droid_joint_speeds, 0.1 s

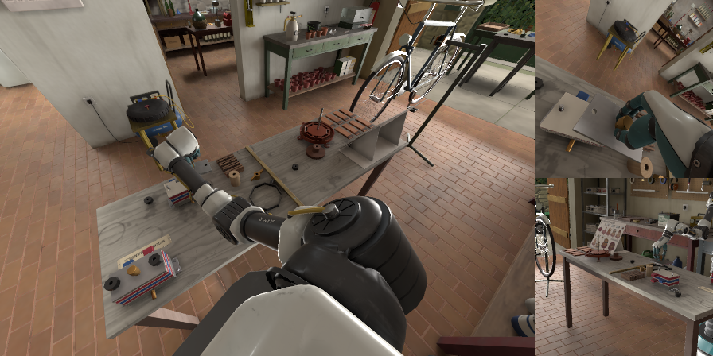R joints 42 1 66 -13 -75 24, 646 -283 167, -3 3 -100, 91 -42 -4, 12, tips 16 32 124, 24 59 126, 6 58 125, -10 43 56, -22 42 51. Torso joints 429. Base. Head -50 49. Camera 48 -69 728, 42 -50 -76, -77 -64 0

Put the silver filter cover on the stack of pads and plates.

[-0.05, -0.04, 0.13, -0.05, -0.07, 0.00, 1.00, 0.000, 0.000, 0.000, 0.000, 0.000, 0.000, 0.000, 0.000, 0.000, 0.000, 0.000, 0.000, 0.000, 0.000, 0.000, 0.000, 0.007, -0.013, 0.02, 0.00, 0.00]
